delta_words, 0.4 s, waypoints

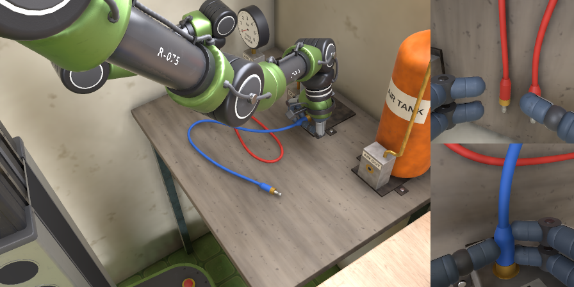R 146 748 769, -22 90 37, -50 -43 75, 7, tips 0 -10 124, 12 14 131, -12 14 131. L -59 722 919, 21 94 29, -81 33 -48, 28, tips 0 23 130, 12 -22 130, -12 -22 130. Base. Camera 794, -8 72 69, 99 11 0

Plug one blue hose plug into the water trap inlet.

R right 5 up 4 away 3 tipaway 0 close 7t500518487i500480486m500480486 L right 1 tipaway 0 open 1t500500500i500500500m500500500 B500500500
